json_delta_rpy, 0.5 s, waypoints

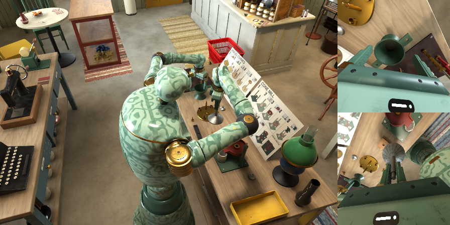R 365 111 316, 1 0 -100, -63 -78 0, 14. L 433 559 129, 0 1 -100, -55 84 0, 110. Base. Camera -99 -722 1174, 16 70 -69, 96 -26 -4

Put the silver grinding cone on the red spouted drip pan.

{"right": {"position": {"x": 18.5, "y": -123.1, "z": 9.0}, "rotation": {"roll": 0.0, "pitch": 0.1, "yaw": 0.0}, "grip": 0.00}, "left": {"position": {"x": -0.1, "y": -0.4, "z": 0.4}, "rotation": {"roll": 0.1, "pitch": 0.0, "yaw": 0.0}}, "base": {"forward": 0.1, "left": -0.1, "turn_left": 0.0}}
